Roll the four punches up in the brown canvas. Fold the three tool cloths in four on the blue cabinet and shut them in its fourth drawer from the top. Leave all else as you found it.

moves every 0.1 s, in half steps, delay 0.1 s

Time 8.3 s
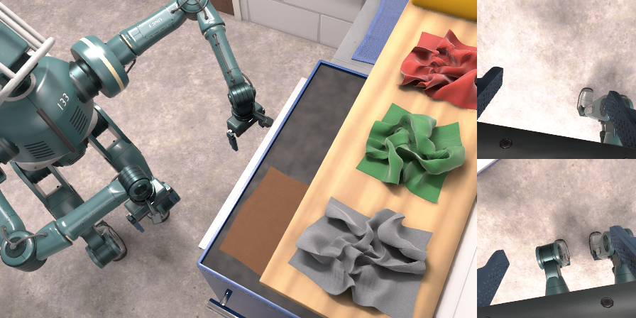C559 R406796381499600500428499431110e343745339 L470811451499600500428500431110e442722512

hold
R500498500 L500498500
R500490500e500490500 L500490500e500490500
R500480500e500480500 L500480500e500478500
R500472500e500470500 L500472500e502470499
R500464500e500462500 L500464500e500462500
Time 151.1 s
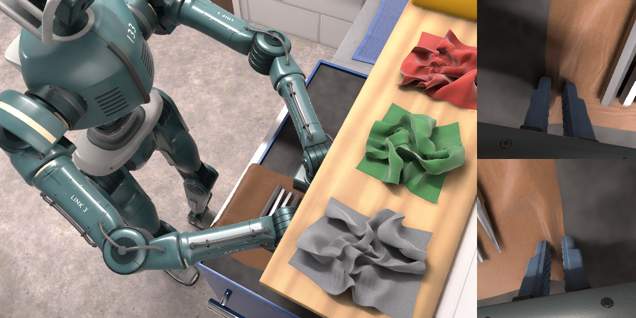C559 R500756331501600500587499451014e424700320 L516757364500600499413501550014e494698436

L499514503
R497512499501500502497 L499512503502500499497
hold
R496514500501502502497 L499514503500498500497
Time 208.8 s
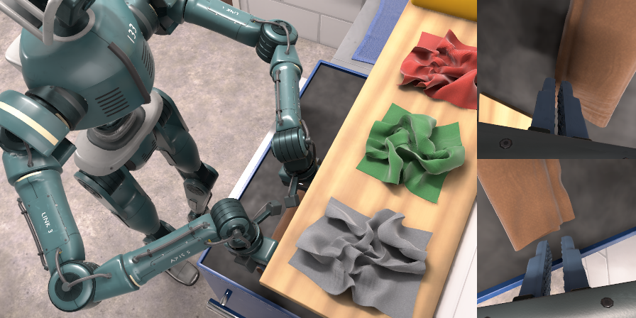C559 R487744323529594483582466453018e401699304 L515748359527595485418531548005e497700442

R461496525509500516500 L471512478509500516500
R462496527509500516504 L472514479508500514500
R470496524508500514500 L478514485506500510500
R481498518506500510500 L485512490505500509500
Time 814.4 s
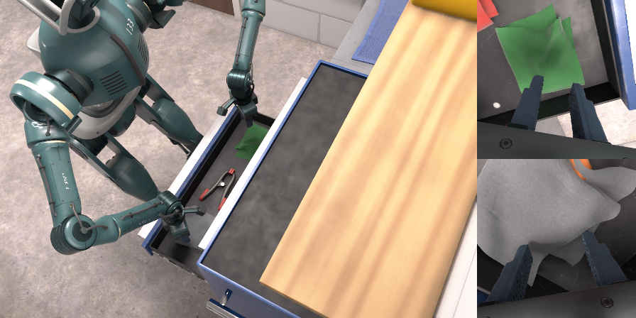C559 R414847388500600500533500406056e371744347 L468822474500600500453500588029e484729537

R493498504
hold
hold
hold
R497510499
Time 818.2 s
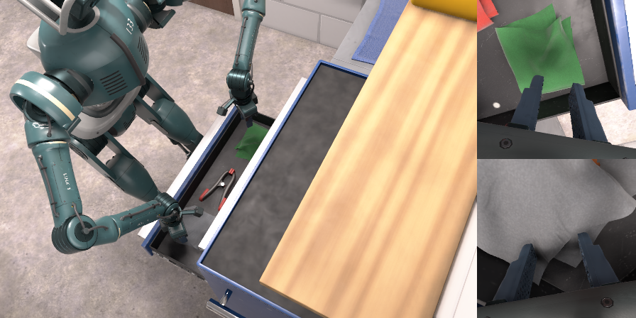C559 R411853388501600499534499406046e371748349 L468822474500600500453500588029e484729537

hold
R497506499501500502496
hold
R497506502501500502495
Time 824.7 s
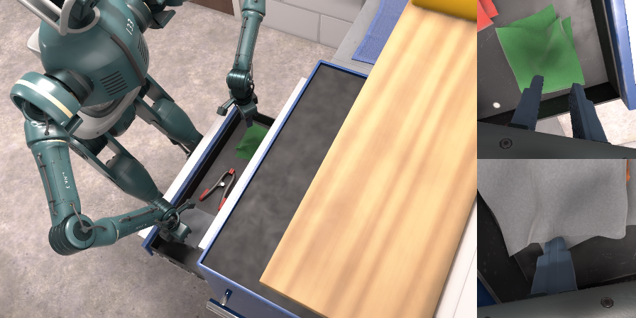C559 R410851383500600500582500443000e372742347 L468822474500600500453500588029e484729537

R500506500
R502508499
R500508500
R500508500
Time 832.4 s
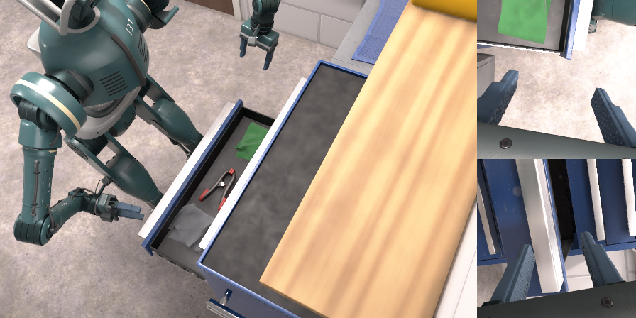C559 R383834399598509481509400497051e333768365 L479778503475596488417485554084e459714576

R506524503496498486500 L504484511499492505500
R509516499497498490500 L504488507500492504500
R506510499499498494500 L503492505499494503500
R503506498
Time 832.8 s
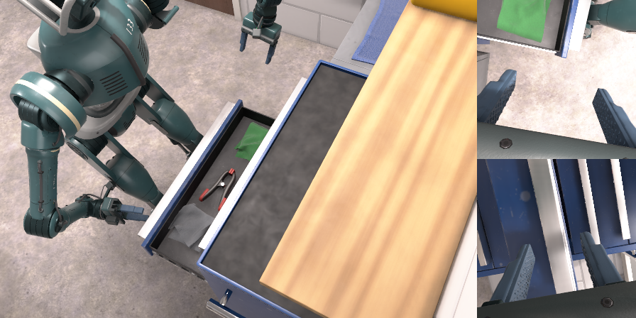C559 R384838399598500482500400500051e334773371 L480775505472595486415483550084e458714578

R502502499499500498500
hold
hold
R504500500
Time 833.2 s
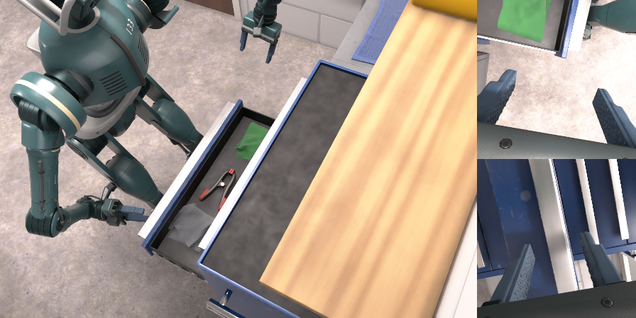C559 R384838399598499482499400500051e334773371 L480775505472595486415483550084e458714578

R512500497
R522500494
R526500494501500502497
R529502495
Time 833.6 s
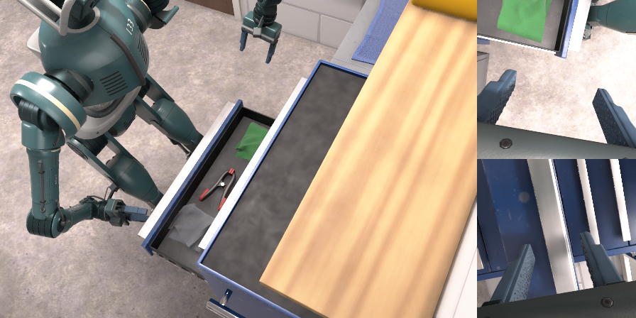C559 R388838398598500482500400500048e336773370 L480775505472595486415483550084e458714578

R526502494
R523500496
R517500497
R508500498498500501500
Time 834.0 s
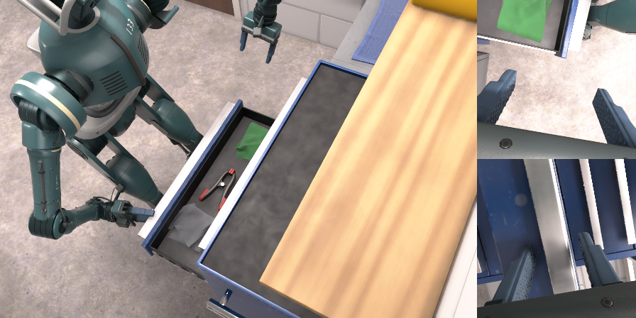C559 R394838397598500482500400499048e338773369 L480775505472595486415483550084e458714578

hold
hold
R500500500500500500483
hold
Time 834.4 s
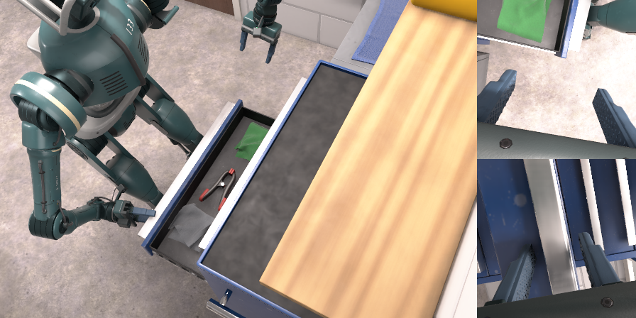C559 R394838397598500482501400500041e338773369 L480775505472595486415483550084e458714578

hold
hold
R500500500500500500488
hold
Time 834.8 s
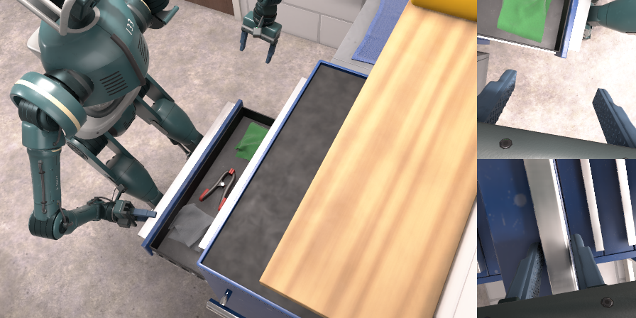C559 R394838397598500482500400500024e338773369 L480775505472595486415483550084e458714578

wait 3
R500502500501500502490
hold
hold
R500502500498500501500
R502502499
R505502497
R510502494
R517502490
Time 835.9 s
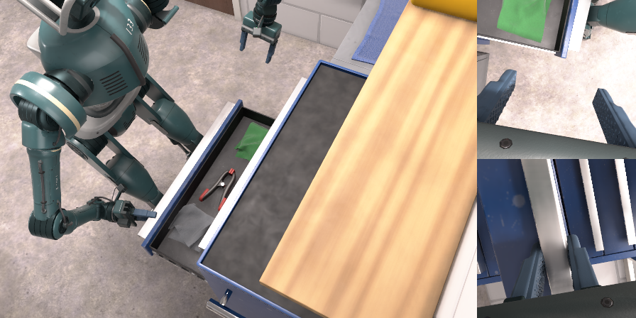C559 R394838397598500482500400499024e338773369 L479775505472595486415483550084e458714578

R522500487
R526500485
R528500484
R529500483
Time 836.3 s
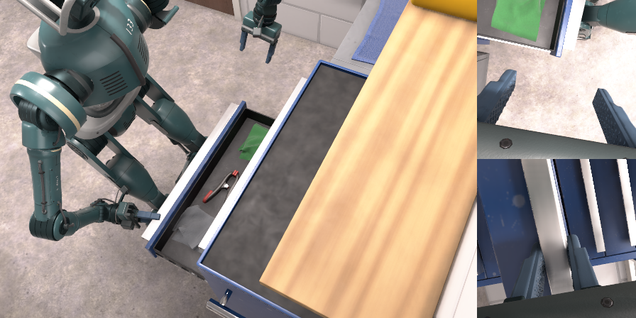C559 R398838395598500482500400499024e339772368 L480775505472595486415483550084e458714578

R533500481
R536500479
R538500478
R540500477
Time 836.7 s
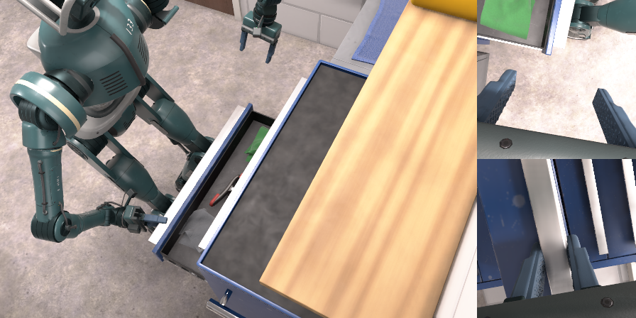C559 R405838391598500482500400499024e342771366 L480775505472595486415483550084e458714578

R541500476
R543500475e524496490
R545500474
R547500473496500500500
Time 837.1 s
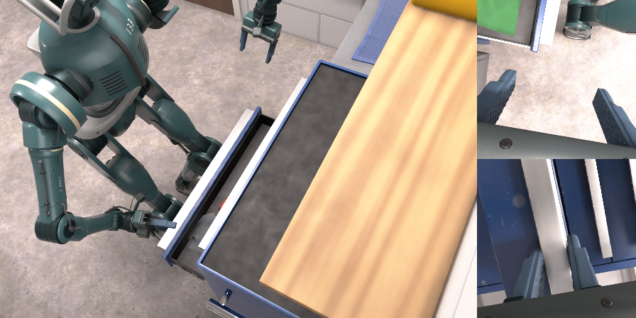C559 R413838386598500482500400499024e346770364 L480775505472595486415483550084e458714578

R547500473
R547500473
R548500472
R548500472
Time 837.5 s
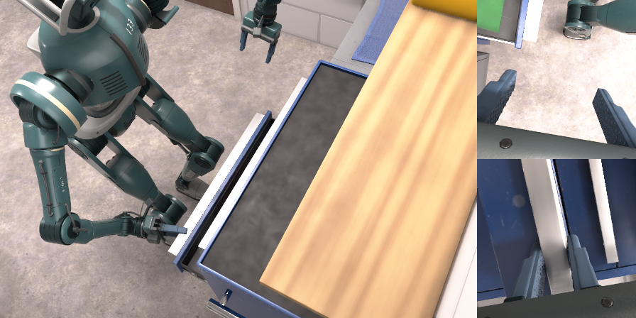C559 R423838381598500483500400499024e350770363 L479775505472595486415483550084e458714578

R548500472
R548500475
R548502475
R546502476
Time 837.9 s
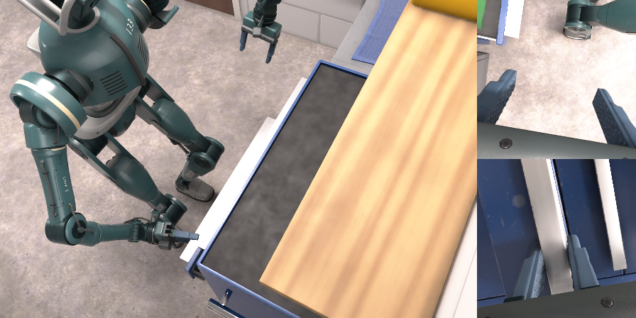C559 R432838376598500483500400499024e354770363 L479775505472595486415483550084e458714578

R543502475497500502500
R542502478
R542502478e530498499
R541502479
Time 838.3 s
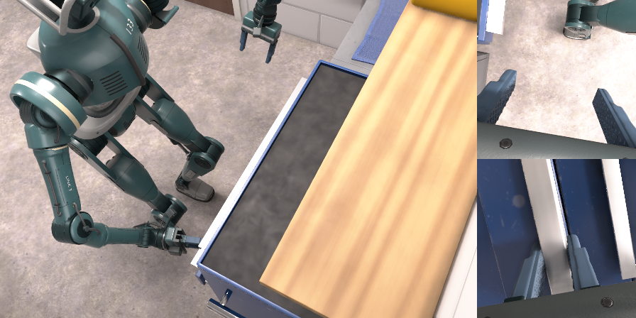C559 R441838371598500483500400499024e359770363 L479775505472595486415483550084e458714578

R539502480
R536502482
R532502484
R530502485
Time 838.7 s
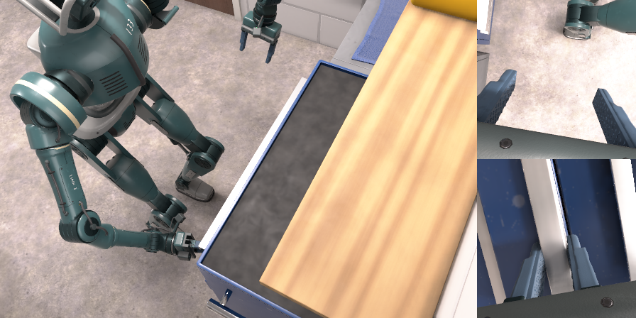C559 R448838367599500483499400499024e363770364 L479775505472595486415483550084e458714578

R526502485
R524502486
R521502488
R520502491
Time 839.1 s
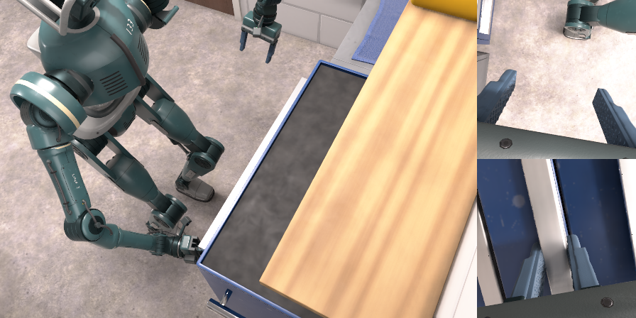C559 R452838364599500483499400499024e366770365 L479775505472595486415483550084e458714578

R517502493
R510502494
R507502496
hold
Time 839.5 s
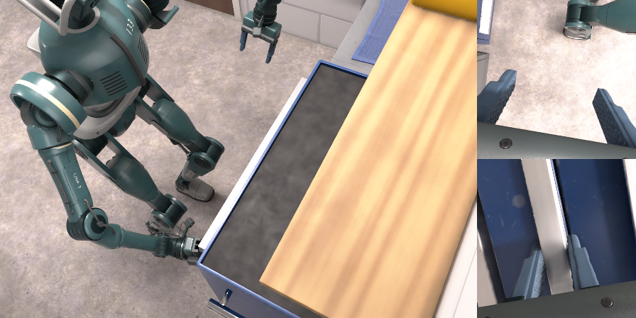C559 R454838363599500483499400499024e367770365 L479775505472595486415483550084e458714578

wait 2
R505502497
R509502495495502503500
R512502493
R514502492
R514502492
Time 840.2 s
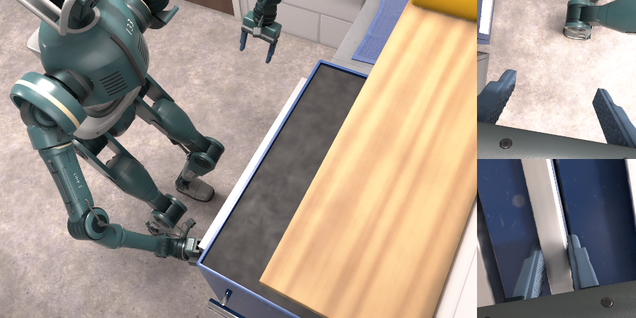C559 R456838362598499482499400499024e368770365 L480775505472595486415483550084e458714578

R514502492
R510502494
R507502496
R505502497
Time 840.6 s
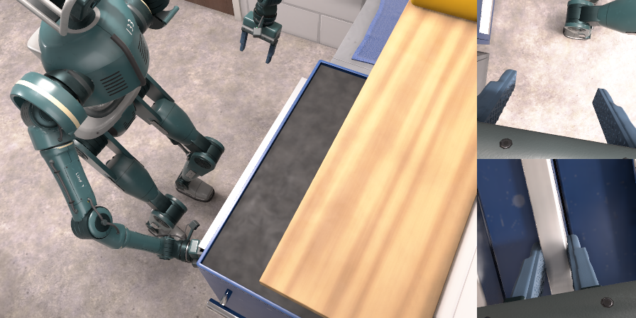C559 R458838361598499482499400500024e370771366 L480775505472595486415483550084e458714578

R503502498
R503502498
R505502497
R507502496
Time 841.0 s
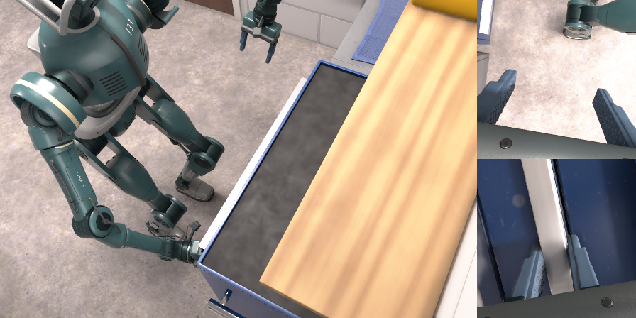C559 R459838360598499482499400500024e370771367 L479775505472595486415483550084e458714578

R509502495
R512502493
R514502492
R500502500498500501500
hold
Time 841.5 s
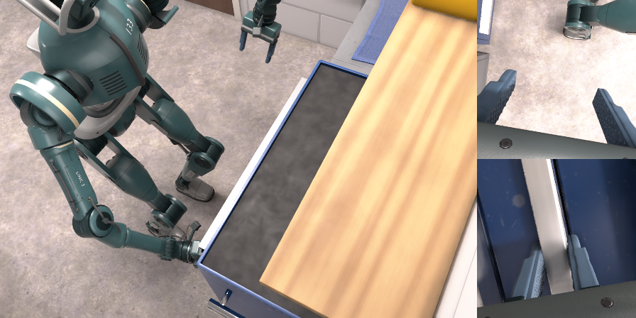C559 R459838360598499482499400500024e370771367 L479775505472595486415483550084e458714578

hold
hold
hold
hold
R500500500496500505526
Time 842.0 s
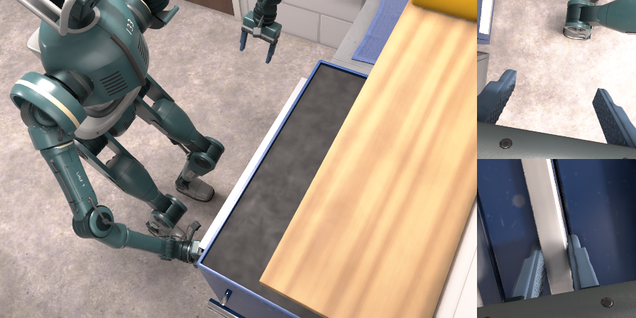C559 R459838360598499482499400500024e370771367 L480775505472595486415483550084e458714578

hold
R494500501
R488500503498500501517
R480500505
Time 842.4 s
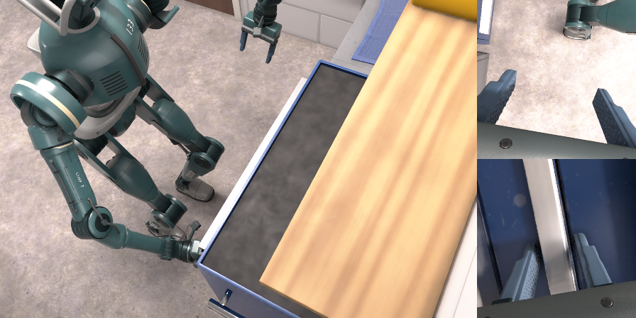C559 R458838361598501482501400501048e369770365 L480775505472595486415483550084e458714578

R474500506
R469498506
R465498504500500500505
R464498505499500503500
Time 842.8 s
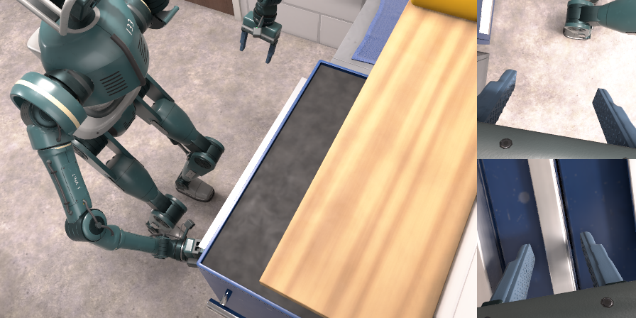C559 R452837362598501482502400502055e364769363 L480775505472595486415483550084e458714578

R459498505500502504510
R455492506501502506500
R452484505501502506510
R448478502502504508500
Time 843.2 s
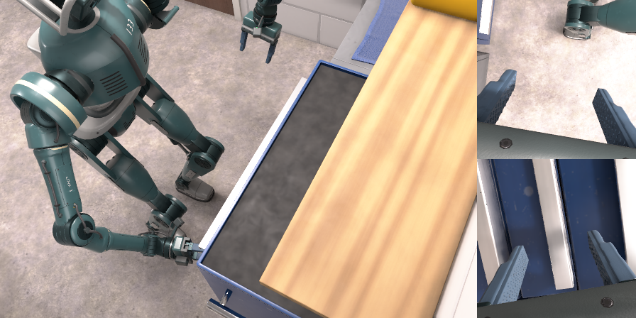C559 R442836363598505481506400501070e356765358 L480775505472595486415483550084e458714578

R445476502502504508510
R447474501501502509500
R449472500502504511509e462458474
R452470498503504512500
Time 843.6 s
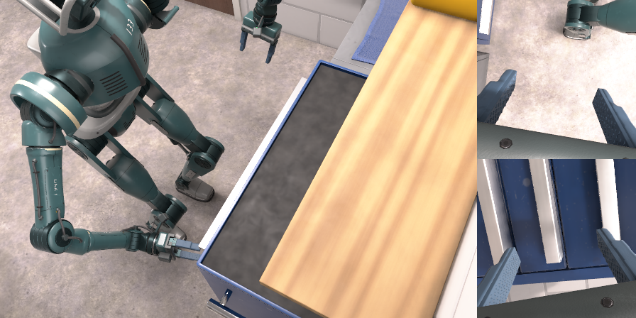C559 R430831363597513478513401499089e346756352 L480775505472595486415483550084e458714578

R454468497504504514509
R453466495504504514500
R455464494503504512504
R465468495503504510500
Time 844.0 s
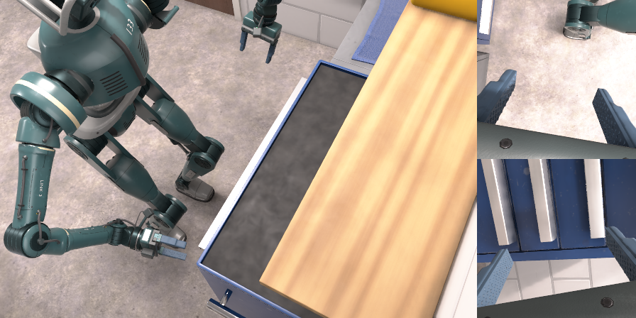C559 R419823362594524476524403496105e336745348 L480775505472595486415483550084e458714578

R476476495502504508500
R487488498
hold
hold
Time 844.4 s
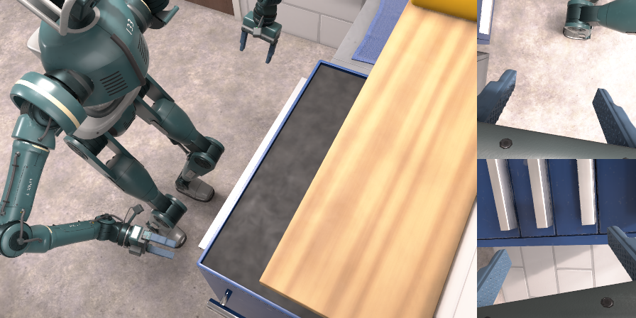C559 R415819362592529474528404494105e333741347 L480775505472595486415483550084e458714578

hold
hold
hold
hold
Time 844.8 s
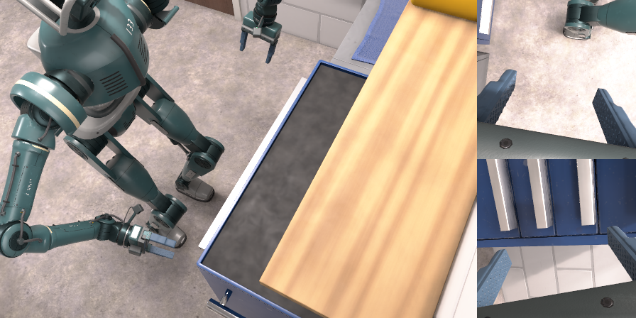C559 R415819362592529474528404494105e333741347 L480775505472595486415483550084e458714578

hold
hold
hold
hold
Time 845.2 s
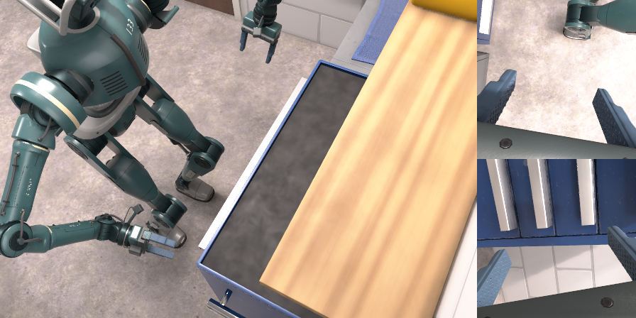C559 R415819362592529474528404494105e333741347 L480775505472595486415483550084e458714578

done
